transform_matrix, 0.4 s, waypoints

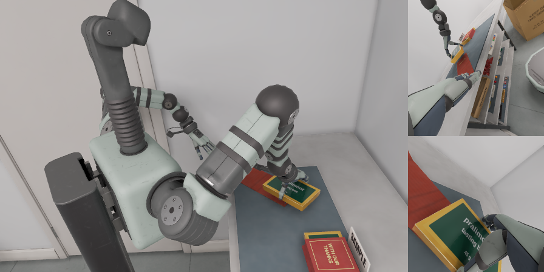R 515 -91 63, -1 1 -100, 99 17 0, 81, tips 14 -19 98, 18 96 100, 4 94 104, -10 94 100. L 393 300 52, 0 0 -100, -35 94 0, 40, tips 57 -74 73, 29 -121 81, 4 -132 82, -19 -122 82. Base. Camera -89 -620 799, 41 74 -53, 83 -54 -11
right matrix: -0.168 0.986 -0.005 0.515 0.986 0.169 0.015 -0.091 0.016 -0.002 -1.000 0.063; gripper: 0.081; thumb: 0.014 -0.019 0.098; index: 0.018 0.096 0.100; middle: 0.004 0.094 0.104; ring: -0.010 0.094 0.100
left matrix: -0.936 -0.353 0.002 0.393 -0.353 0.936 -0.004 0.300 -0.001 -0.004 -1.000 0.052; gripper: 0.040; thumb: 0.057 -0.074 0.073; index: 0.029 -0.121 0.081; middle: 0.004 -0.132 0.082; ring: -0.019 -0.122 0.082
base: 0.000 0.000 0.000

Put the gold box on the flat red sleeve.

right matrix: -0.610 0.792 -0.006 0.516 0.792 0.611 0.011 -0.071 0.012 0.002 -1.000 0.062; thumb: 0.010 -0.018 0.098; index: 0.018 0.089 0.103; middle: 0.004 0.086 0.105; ring: -0.010 0.089 0.102
left index: 0.029 -0.123 0.078; ring: -0.019 -0.124 0.079
